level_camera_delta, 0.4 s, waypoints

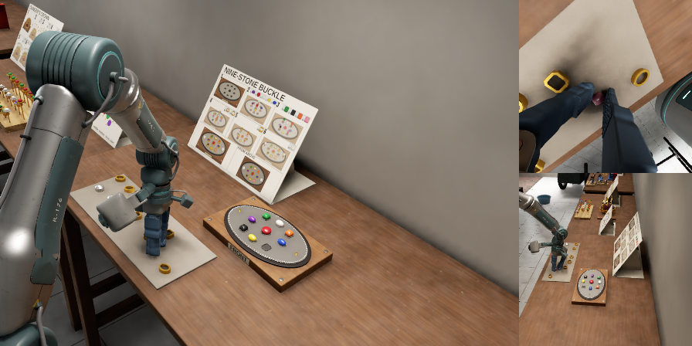R -200 766 832, -4 97 -22, -18 -23 -96, 20. Base. Camera 785, 4 54 84, 100 -7 0

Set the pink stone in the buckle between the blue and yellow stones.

R501488500500501499493 B500500500
